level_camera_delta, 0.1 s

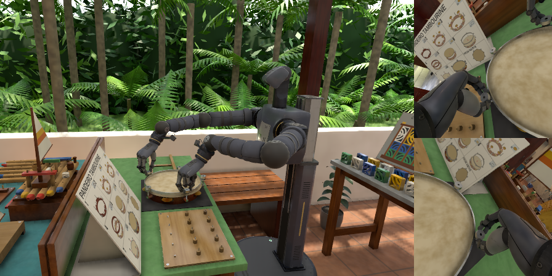R -269 511 1244, 0 100 1, -65 0 -76, 17, tips 14 31 124, 24 63 125, 6 62 124, -10 40 64, -21 39 58. L -65 511 1062, 1 100 0, 88 -1 47, 16, tips 17 -31 124, 23 -62 125, 6 -63 124, -10 -41 63, -21 -39 56. Base. Camera 581, 1 26 97, 100 -4 0

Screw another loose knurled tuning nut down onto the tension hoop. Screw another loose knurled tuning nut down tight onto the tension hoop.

R500500498499539499485t502508498i499495499m500498499r500500497l501500498 L500500499501541501485t500485496i499506498m500506498r500500498l501499498
